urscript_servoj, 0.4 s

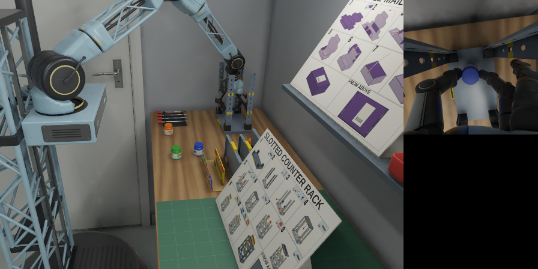R joints -34 54 -6 83 30 35 17, 743 463 866, 5 27 -96, 98 -17 1, 34, tips 0 -30 176, 30 95 176, 0 27 178, -30 94 177. Torso joints 547. Base. Camera 349 -1068 1509, 15 88 -45, 99 -15 3
servoj([-0.5954, 0.9496, -0.1073, 1.4561, 0.5209, 0.6130, 0.3034])
rq_move(199)
set_thumb([0.000, -0.030, 0.176])
set_index([0.030, 0.095, 0.176])
set_middle([0.000, 0.027, 0.178])
set_ring([-0.030, 0.094, 0.177])
set_torso([0.547])
set_base([0.000, 0.000, 0.0000])

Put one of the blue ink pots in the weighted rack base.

servoj([-0.6050, 0.9714, -0.1196, 1.4295, 0.5108, 0.6369, 0.3229])
rq_move(223)
set_thumb([0.000, -0.017, 0.172])
set_middle([0.000, 0.005, 0.171])
set_base([0.000, 0.000, 0.0001])
